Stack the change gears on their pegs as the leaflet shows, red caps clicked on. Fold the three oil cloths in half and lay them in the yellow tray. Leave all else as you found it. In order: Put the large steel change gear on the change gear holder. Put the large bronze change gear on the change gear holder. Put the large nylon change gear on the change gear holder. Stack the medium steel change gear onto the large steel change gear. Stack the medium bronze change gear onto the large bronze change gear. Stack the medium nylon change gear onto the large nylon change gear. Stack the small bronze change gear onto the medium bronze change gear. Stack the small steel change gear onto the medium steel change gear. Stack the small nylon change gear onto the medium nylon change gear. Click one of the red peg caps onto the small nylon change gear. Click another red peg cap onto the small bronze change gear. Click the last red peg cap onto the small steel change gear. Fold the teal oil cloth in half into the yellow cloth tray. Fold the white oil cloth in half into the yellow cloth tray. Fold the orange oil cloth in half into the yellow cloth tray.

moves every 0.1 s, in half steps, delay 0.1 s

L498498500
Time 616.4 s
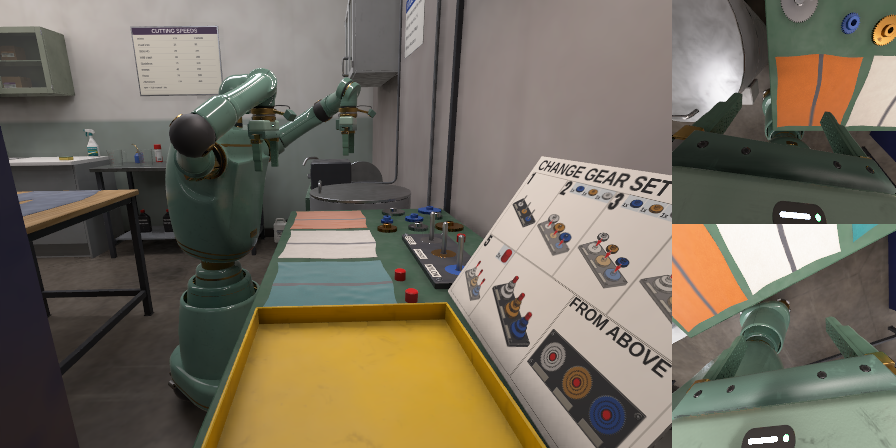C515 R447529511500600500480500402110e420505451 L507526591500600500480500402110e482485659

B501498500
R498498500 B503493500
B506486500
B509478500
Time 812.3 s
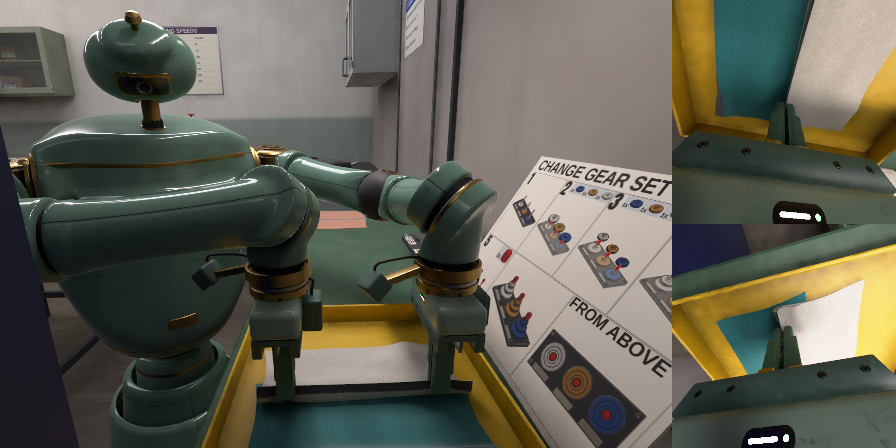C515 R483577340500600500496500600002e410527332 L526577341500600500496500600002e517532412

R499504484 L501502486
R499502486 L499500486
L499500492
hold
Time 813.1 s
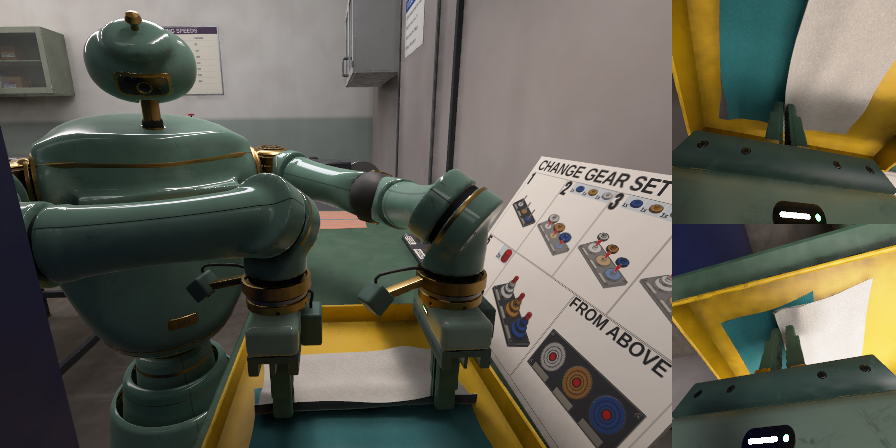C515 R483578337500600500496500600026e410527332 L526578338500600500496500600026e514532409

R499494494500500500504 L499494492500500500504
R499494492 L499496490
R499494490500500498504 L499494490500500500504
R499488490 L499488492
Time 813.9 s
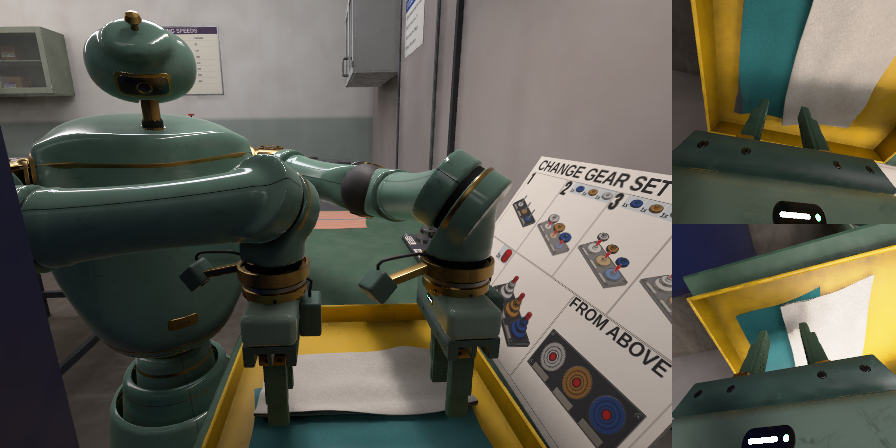C515 R483570335500600500496500600050e410521332 L526570335500600500496500600050e510526405

R498426544 L498426544
R497418560 L497418560
R498420564 L496420565
R498450542 L496448545
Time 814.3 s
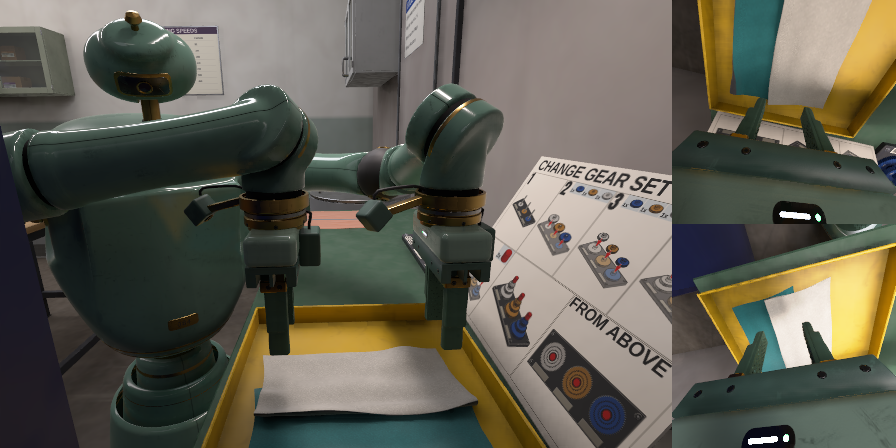C515 R482553346500600500496500600050e411511334 L526554346501600499496501600050e520520416

R497482516
hold
R500500498
hold
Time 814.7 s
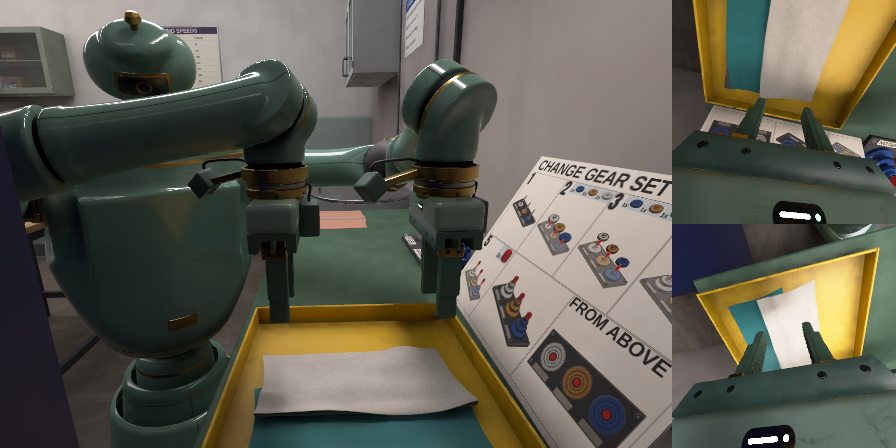C515 R482551347500600500496500600050e412510335 L526552348500600500496500600050e521519417

B497502500
B492504500
B487507500
B482511500
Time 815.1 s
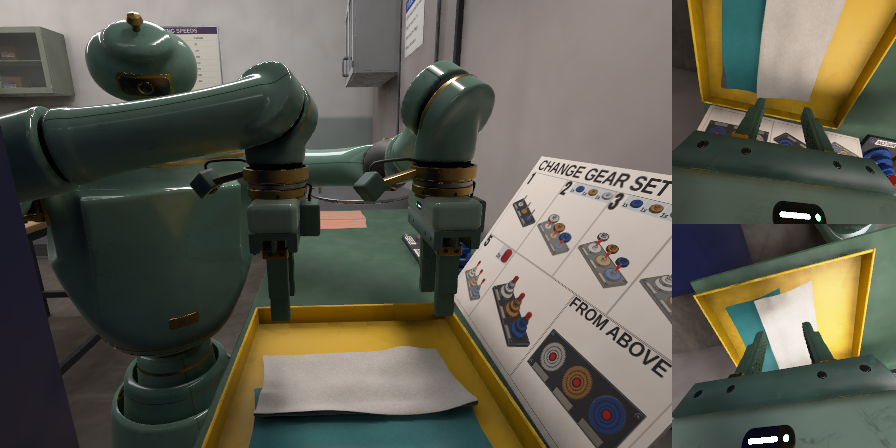C515 R482551351500600500496500600050e411510338 L525552351500600500496500600050e521518421

B476514500
L500498504 B471517500
B466520500
B462523500
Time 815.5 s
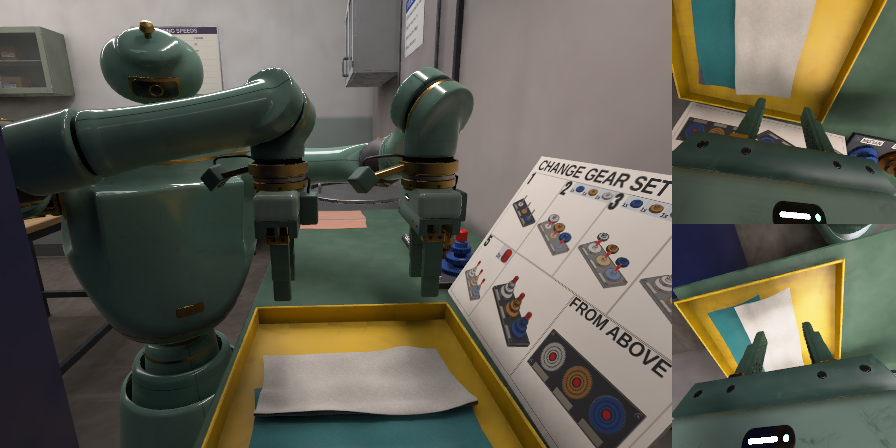C515 R480551364500600500496500600050e410510352 L524552365500600500496500600050e519518435

B458525501
B454526501
L498498502 B450528500
B447531500
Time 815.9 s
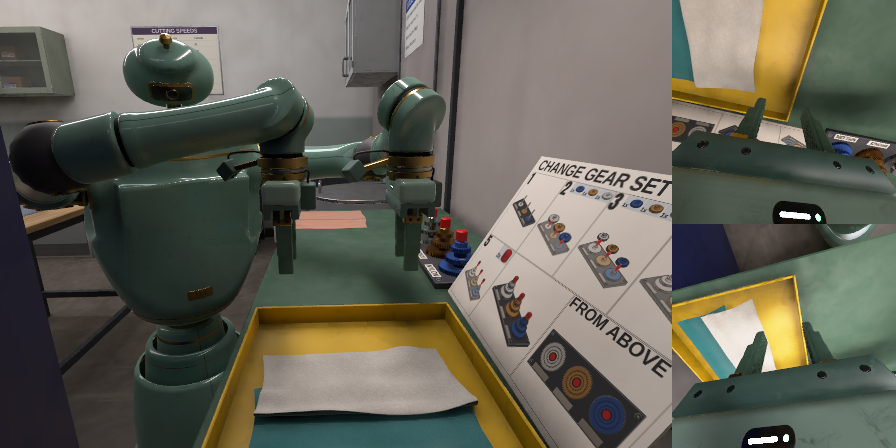C515 R478552387500600500496500600050e408510374 L521552387500600500496500600050e517519457

B446532500
B444533500
B442534501
B442534501
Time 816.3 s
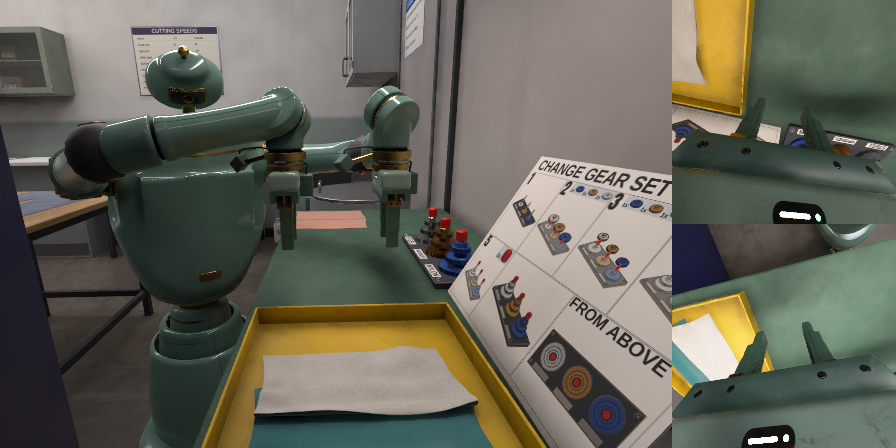C515 R475551415500600500496500600050e405510402 L519552415500600500496500600050e514518485

B441534500
B441534500
B443533501
B444533501
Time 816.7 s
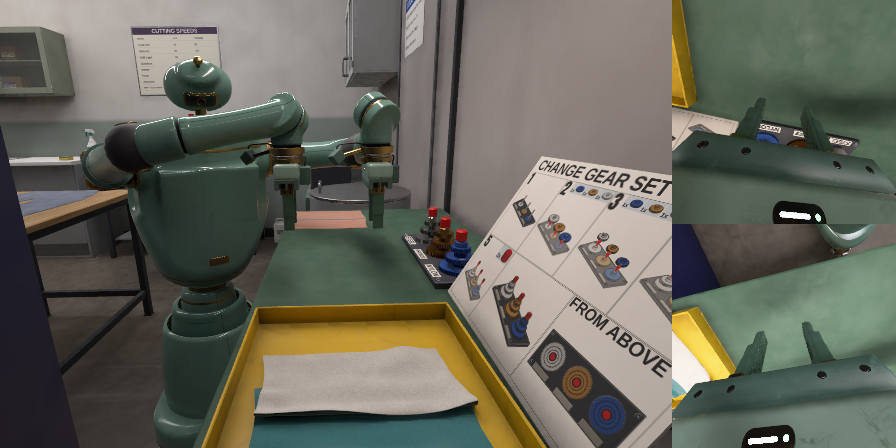C515 R472551443500600500496500600050e402510430 L516552444500600500496500600050e511518514

B446532500
B448530500
B451529500
B455526500
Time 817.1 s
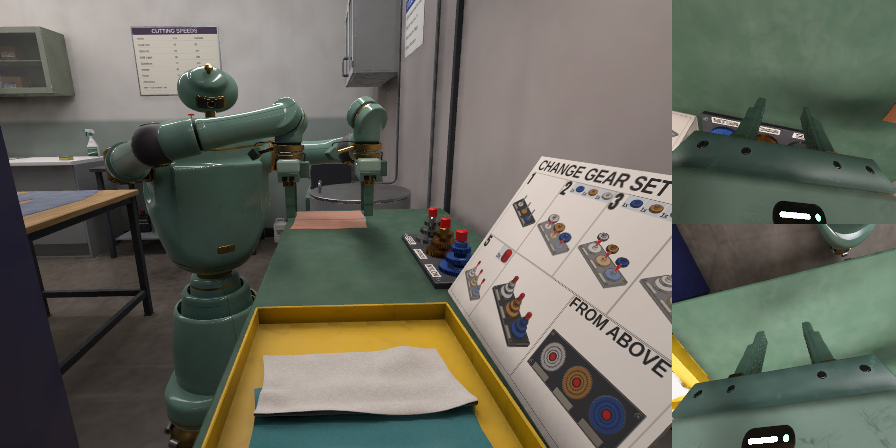C515 R470551469500600500496500600050e399510456 L513552470500600500495500600050e508518539

B459524500
B463522501
B468519501
B472516500
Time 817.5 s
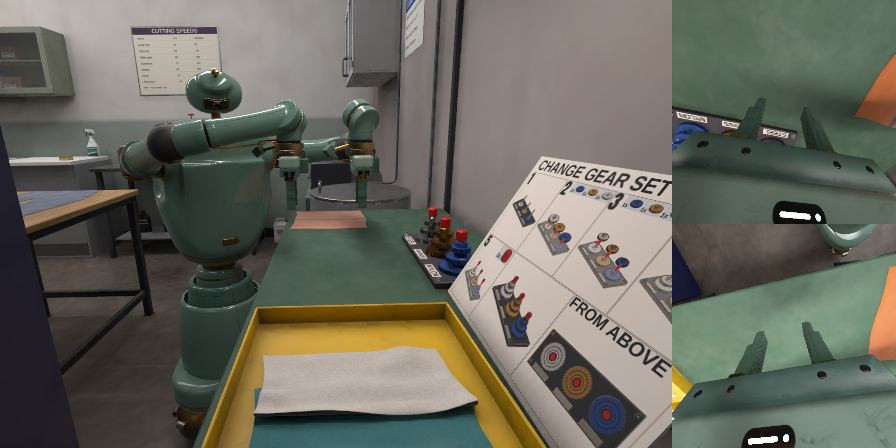C515 R468551488500600500496500600050e397510474 L511552489500600500495500600050e507518558

B477513500
B483510500
B489507500
B494503500
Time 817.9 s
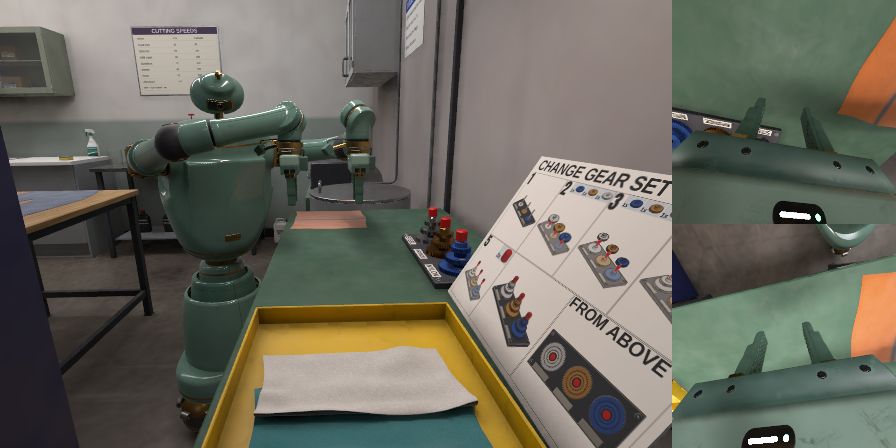C515 R467551497500600500496500600050e396510483 L510552498500600500495500600050e506518567

B498501506
B500500521
B501500539
B501500551
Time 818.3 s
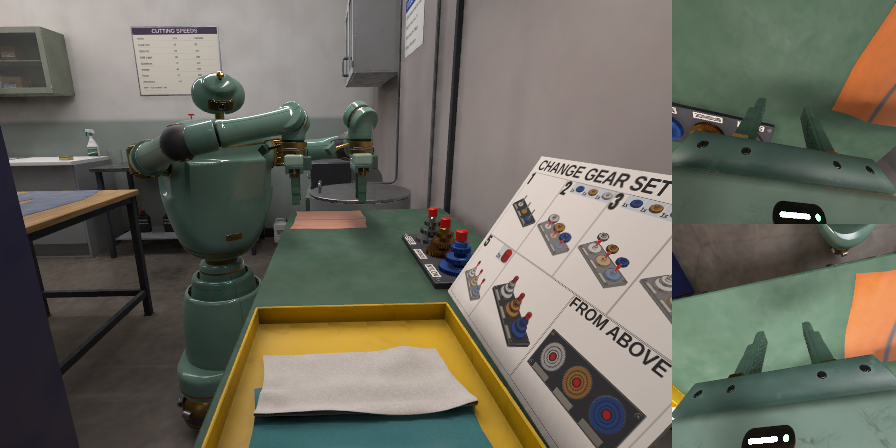C515 R473551502500600500490500599050e403510485 L516552506500600500489500599050e507518575

B500500554
B500500546
B500500530
hold
